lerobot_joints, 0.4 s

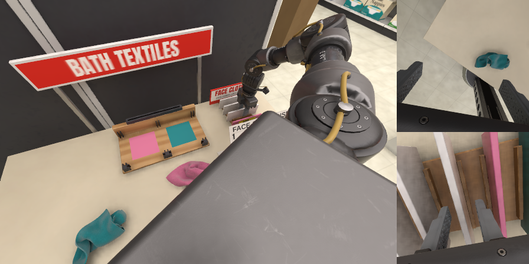R joints 84 76 -126 81 -48 5 32, 361 -648 61, 0 0 -100, -91 42 0, 36. L joints 150 35 -141 93 -81 45 130, 495 394 526, 0 0 -100, 0 -100 0, 110. Torso joints 865. Base. Head -45 55. Camera 101 -51 730, 41 -41 -82, -71 -71 0
{"right_j1.pos": 83.8, "right_j2.pos": 75.9, "right_j3.pos": -126.0, "right_j4.pos": 80.9, "right_j5.pos": -48.1, "right_j6.pos": 4.8, "right_j7.pos": 32.0, "right_grip.pos": 33, "left_j1.pos": 149.6, "left_j2.pos": 35.0, "left_j3.pos": -141.0, "left_j4.pos": 92.7, "left_j5.pos": -80.6, "left_j6.pos": 44.6, "left_j7.pos": 129.7, "left_grip.pos": 100, "t1.pos": 864.6, "forward.pos": 0.0, "left.pos": 0.0, "turn_left.pos": 0.0, "pan.pos": -45.0, "tilt.pos": 55.0}

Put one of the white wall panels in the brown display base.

{"right_j1.pos": 83.8, "right_j2.pos": 75.9, "right_j3.pos": -126.0, "right_j4.pos": 80.9, "right_j5.pos": -48.2, "right_j6.pos": 4.7, "right_j7.pos": 31.9, "right_grip.pos": 0, "left_j1.pos": 149.6, "left_j2.pos": 35.0, "left_j3.pos": -141.0, "left_j4.pos": 92.7, "left_j5.pos": -80.6, "left_j6.pos": 44.6, "left_j7.pos": 129.7, "left_grip.pos": 100, "t1.pos": 864.6, "forward.pos": 0.0, "left.pos": 0.0, "turn_left.pos": 0.0, "pan.pos": -44.9, "tilt.pos": 55.0}
